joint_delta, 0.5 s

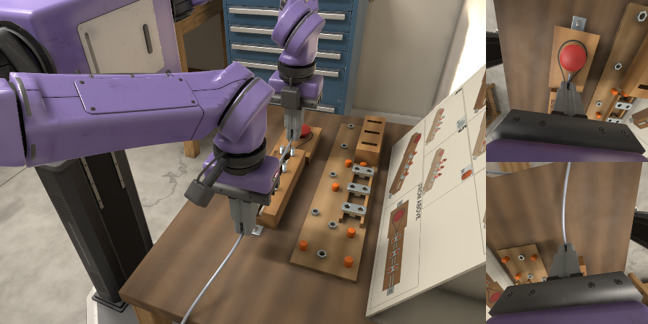R joints 117 48 60 116 -52 -88 -5, 444 -173 59, 0 1 -100, -100 -4 0, 4. L joints 111 37 67 114 -52 -88 10, 433 96 61, 0 -1 -100, 100 4 0, 4. Torso joints 706. Base. Camera 623 -520 472, -36 71 -60, 91 42 -5

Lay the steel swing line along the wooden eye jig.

R459498500498452521504496 L475495483500457527496496 T501 B500500500
